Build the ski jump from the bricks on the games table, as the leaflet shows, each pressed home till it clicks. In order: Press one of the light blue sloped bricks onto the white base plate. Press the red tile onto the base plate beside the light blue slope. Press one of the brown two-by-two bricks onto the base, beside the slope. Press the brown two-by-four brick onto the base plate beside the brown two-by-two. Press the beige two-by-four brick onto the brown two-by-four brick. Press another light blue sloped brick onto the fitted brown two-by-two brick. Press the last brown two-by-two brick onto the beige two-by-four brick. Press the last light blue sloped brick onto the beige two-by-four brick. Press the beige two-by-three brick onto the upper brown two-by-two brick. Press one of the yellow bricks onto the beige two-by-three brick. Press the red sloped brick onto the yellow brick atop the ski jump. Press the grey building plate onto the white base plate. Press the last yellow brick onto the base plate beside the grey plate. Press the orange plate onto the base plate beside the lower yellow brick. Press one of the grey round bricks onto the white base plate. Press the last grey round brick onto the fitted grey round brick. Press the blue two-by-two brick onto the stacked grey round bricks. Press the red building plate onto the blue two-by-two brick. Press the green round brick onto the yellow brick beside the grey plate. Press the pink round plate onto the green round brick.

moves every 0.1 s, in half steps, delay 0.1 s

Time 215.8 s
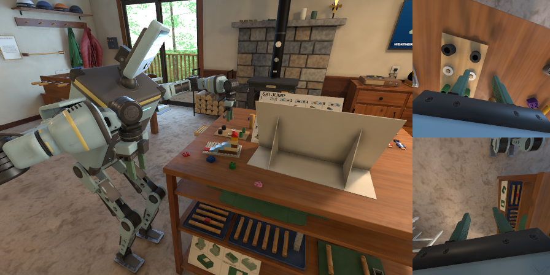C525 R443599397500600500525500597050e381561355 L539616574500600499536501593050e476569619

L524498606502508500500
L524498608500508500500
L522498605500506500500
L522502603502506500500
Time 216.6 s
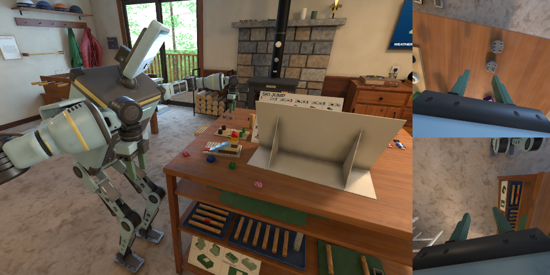C525 R443599397500600500525500597050e381561355 L547618615500600499545501589050e471570622

L505538518
L502528504
L500514498
L500504498
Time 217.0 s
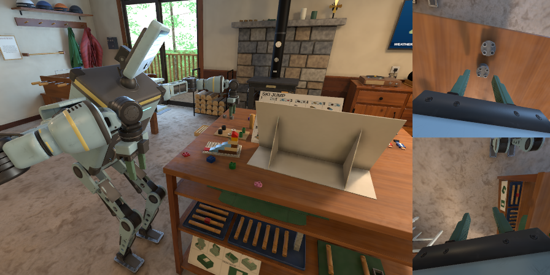C525 R443599397500600500525500597050e381561355 L548625619500600500546500589050e471571622

hold
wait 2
L500508504500498500500
L498516508
L498522506498498502500
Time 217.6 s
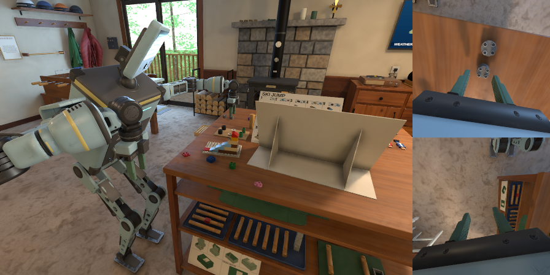C525 R443599397500600500525500597050e381561355 L548626620500600500546500589050e471571623

L498524502
L500520500500500500500
L500514500
L500506500
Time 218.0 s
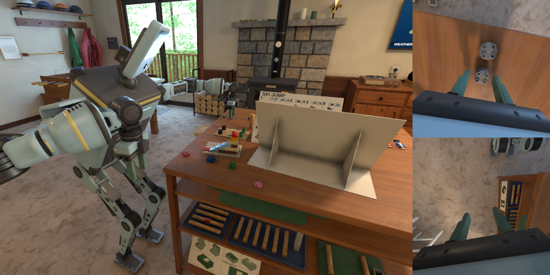C525 R443599397500600500525500597050e381561355 L548631620500600500545500589050e471572622

hold
hold
L500500500500500500460
L500500500500500500460
L500500500500500500460
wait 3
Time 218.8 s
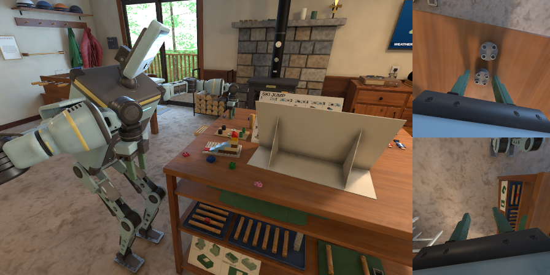C525 R443599397500600500525500597050e381561355 L548632620500600500545500589048e471572622

L500500500500500500460
L500500500500500500467
hold
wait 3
L500484500
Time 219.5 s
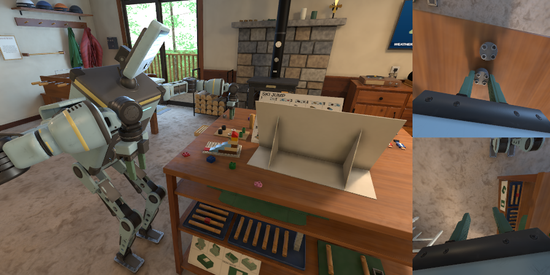C525 R443599397500600500525500597050e381561355 L548632620500600500545500589030e471572622

L500464498
L495440488500498500500
L488426471500496500500
L477432443502494500500
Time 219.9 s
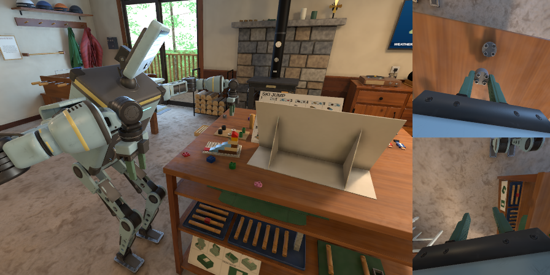C525 R443599397500600500525500597050e381561355 L546620617500600499544500590030e470571623

L467452420502494500500
L461474406500494502500
L460492400498494502500
L458500397498494502500
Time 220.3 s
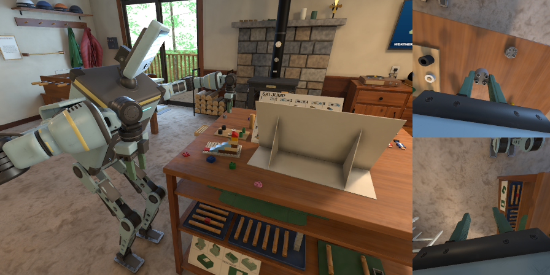C525 R443599397500600500525500597050e381561355 L539613598500600501539499592030e468570624

L458502397498494502500
L458502395500494502500
L458502395500494500500
L458502397498494500500
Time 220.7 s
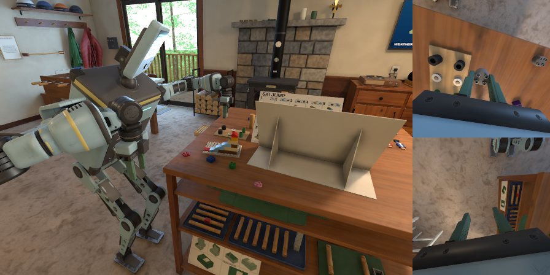C525 R443599397500600500525500597050e381561355 L531613578500600501536499593030e470570623

Re500500502 L458502397498494502500e533492478
L460502397500494502500e542490470
L460500398500494500500e546490467
L458502399498494500500
